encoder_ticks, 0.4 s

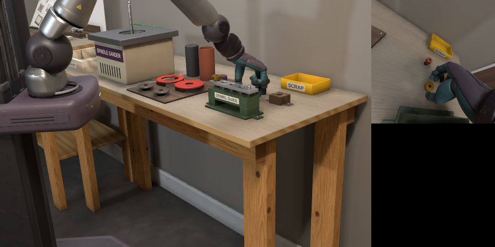R joints 3 38 19 101 -30 6 15, 595 143 28, 0 0 -100, 93 37 0, 36, tips 15 22 125, 23 72 126, 6 72 125, -10 40 66, -22 39 60. Torso joints 559. Base. Camera 411 -1158 421, -1 94 -34, 100 -1 -6
2085,2481,2263,3202,1709,2120,2215,36,15,22,125,23,72,126,6,72,125,-10,40,66,-22,39,60,559,0,0,2048

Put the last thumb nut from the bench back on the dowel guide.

2067,2493,2239,3206,1707,2098,2221,10,15,32,123,23,64,125,6,65,124,-10,41,66,-21,39,60,559,0,0,2048
